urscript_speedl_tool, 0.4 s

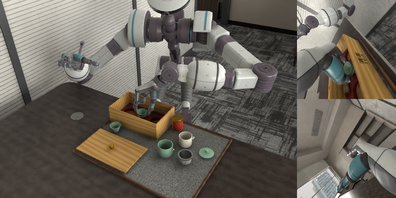R -318 611 1224, 72 -14 -68, -67 -41 -62, 119, tips 21 -14 152, 30 130 154, 6 130 155. L -68 910 1267, -22 89 -40, 88 1 -48, 32, tips 22 -21 153, 22 -93 154, 9 -54 81. Camera 1760, -2 55 83, 100 4 0

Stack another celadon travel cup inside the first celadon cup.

speedl(in_tool([0.000, 0.000, 0.000, 0.00, 0.00, 0.00]), a=5) # right
rq_move(0) # right
set_thumb([0.000, 0.000, 0.000]) # right
set_index([0.000, 0.000, 0.000]) # right
set_middle([0.000, 0.000, 0.000]) # right
speedl(in_tool([0.005, 0.001, 0.012, 0.00, 0.00, 0.00]), a=5) # left
rq_move(187) # left
set_thumb([-0.002, 0.017, 0.002]) # left
set_index([-0.002, -0.013, 0.002]) # left
set_middle([0.000, 0.000, 0.000]) # left
